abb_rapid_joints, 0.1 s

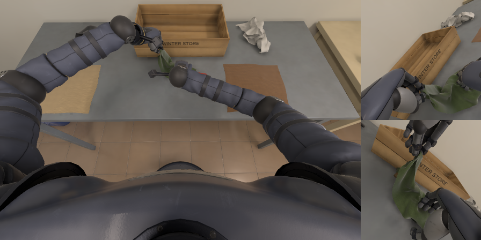R joints 49 13 -72 91 3 -82 76, 587 5 45, 21 -2 -98, 97 -9 21, 46, tips 15 16 124, 21 77 125, 4 78 125, -13 78 122, -28 80 109. L joints 66 36 -71 92 47 -53 34, 649 102 143, 16 -7 -98, -89 42 -18, 0, tips 16 -49 120, 21 -58 126, 4 -50 123, -12 -52 122, -28 -53 110. Torso joints 708. Base. Head 0 66. Camera 110 0 596, 41 0 -91, 0 -100 0
T_ROB_R: MoveAbsJ [48.8,12.9,-72.4,90.6,2.6,-82.3,75.8], vmax, fine, tool0;
T_ROB_R: g_MoveTo 45.8;
T_ROB_R: Set_thumb [15.0,16.4,124.3];
T_ROB_R: Set_index [21.0,76.8,125.3];
T_ROB_R: Set_middle [3.9,77.7,125.1];
T_ROB_R: Set_ring [-12.7,78.3,121.6];
T_ROB_R: Set_little [-27.8,80.4,109.5];
T_ROB_L: MoveAbsJ [65.9,36.4,-71.4,92.1,46.7,-52.9,33.8], vmax, fine, tool0;
T_ROB_L: g_MoveTo 0.0;
T_ROB_L: Set_thumb [16.0,-48.7,120.4];
T_ROB_L: Set_index [21.2,-58.2,125.5];
T_ROB_L: Set_middle [4.3,-50.4,122.5];
T_ROB_L: Set_ring [-12.3,-51.6,121.5];
T_ROB_L: Set_little [-27.8,-53.4,109.6];
Set_torso [708.0];
Set_base [0.0,0.0,0.0];
Set_head [0.1,65.9];

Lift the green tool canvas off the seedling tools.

T_ROB_R: MoveAbsJ [48.0,12.0,-72.9,88.2,1.4,-80.4,76.4], vmax, fine, tool0;
T_ROB_R: g_MoveTo 46.0;
T_ROB_R: Set_thumb [15.1,15.7,124.3];
T_ROB_R: Set_index [21.0,77.6,125.3];
T_ROB_R: Set_middle [3.9,77.5,125.1];
T_ROB_R: Set_ring [-12.8,78.1,121.6];
T_ROB_R: Set_little [-27.8,80.2,109.5];
T_ROB_L: Set_thumb [17.7,-61.6,114.1];
T_ROB_L: Set_index [19.7,-43.9,120.4];
T_ROB_L: Set_middle [4.4,-49.4,122.0];
T_ROB_L: Set_ring [-12.4,-51.5,121.6];
Set_base [-0.1,0.0,0.0];
